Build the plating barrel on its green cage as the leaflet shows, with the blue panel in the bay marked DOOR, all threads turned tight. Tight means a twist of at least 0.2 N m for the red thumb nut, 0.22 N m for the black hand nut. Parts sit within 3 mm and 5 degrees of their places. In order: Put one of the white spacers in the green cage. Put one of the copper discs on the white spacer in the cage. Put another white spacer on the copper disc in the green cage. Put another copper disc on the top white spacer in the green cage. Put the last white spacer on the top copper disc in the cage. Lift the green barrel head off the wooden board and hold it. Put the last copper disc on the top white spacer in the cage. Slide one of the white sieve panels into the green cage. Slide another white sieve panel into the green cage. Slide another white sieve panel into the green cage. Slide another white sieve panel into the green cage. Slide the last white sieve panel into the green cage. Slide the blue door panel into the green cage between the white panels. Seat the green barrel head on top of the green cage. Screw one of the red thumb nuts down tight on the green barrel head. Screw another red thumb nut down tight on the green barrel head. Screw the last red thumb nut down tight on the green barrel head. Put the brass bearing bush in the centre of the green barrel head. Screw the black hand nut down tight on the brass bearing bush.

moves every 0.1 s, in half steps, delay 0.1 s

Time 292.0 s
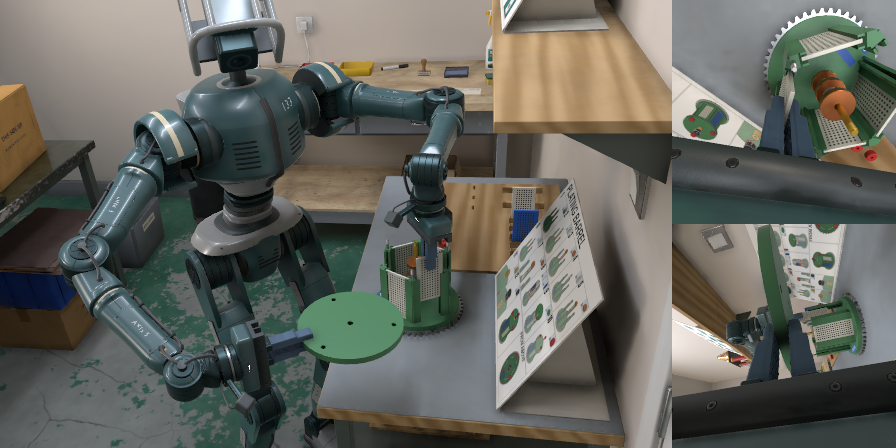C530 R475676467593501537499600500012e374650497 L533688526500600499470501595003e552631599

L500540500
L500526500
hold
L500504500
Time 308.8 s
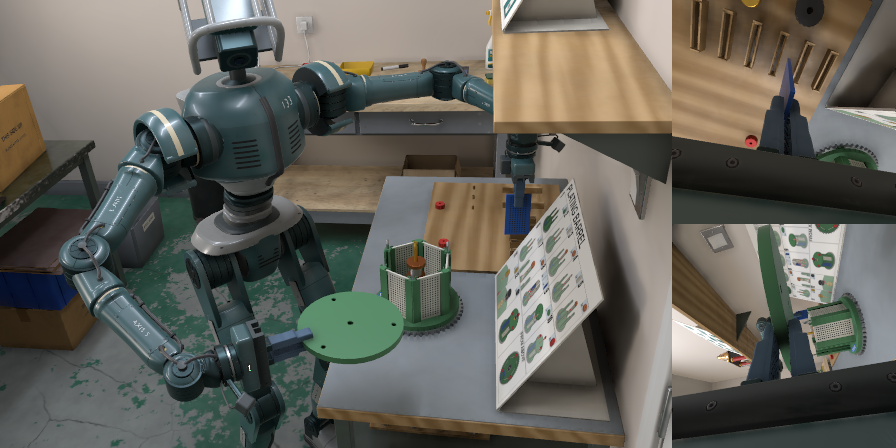C530 R475676467593501537499600500012e375650498 L592687586501600499491499400003e562632656

L430458464500464500500e501486487
L428458463501464502500
L426460464501464502500
L428462463500464500500
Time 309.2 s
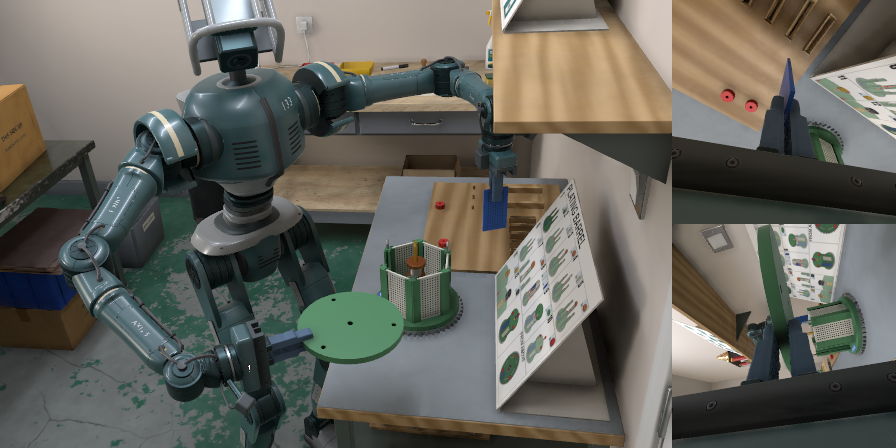C530 R475676467593501537499600500012e374650498 L576677578501600499519499402003e562629653

L428468463498466501500
L431474466499466503500
L437478468501464502500
L434480467500464500500e501482461
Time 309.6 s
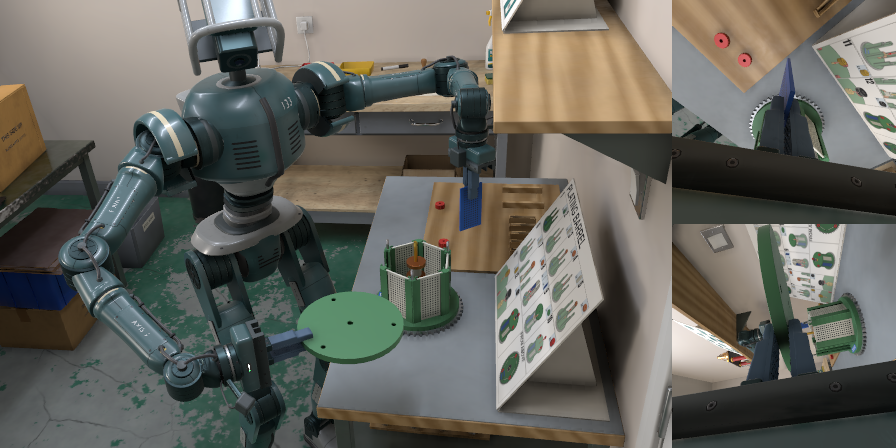C530 R475676467593501537499600500012e374650498 L561671571500600499544499410003e563627647

L433480465500464500500
L430480464500464500500
L430480464500464500500
L429480465498464501500
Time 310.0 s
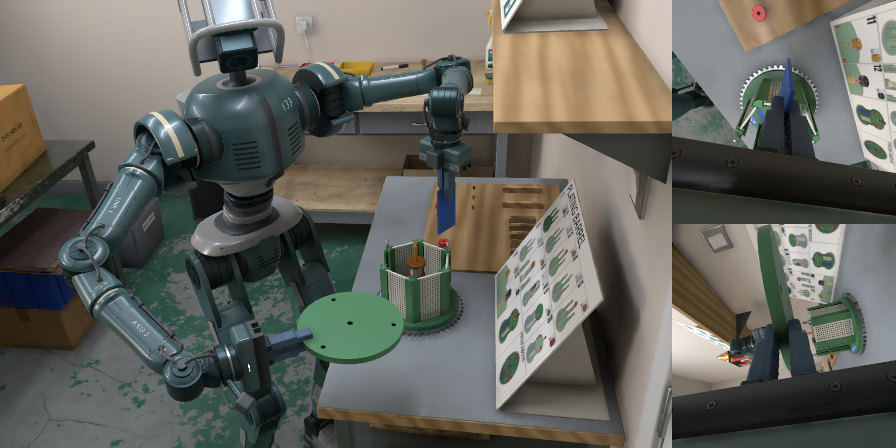C530 R475676467593501537499600500012e374651498 L545666563501600499567499426003e563623637

L430482464498464501500
L430482464500464500500
L431480466501464502500
L436482467498464501500
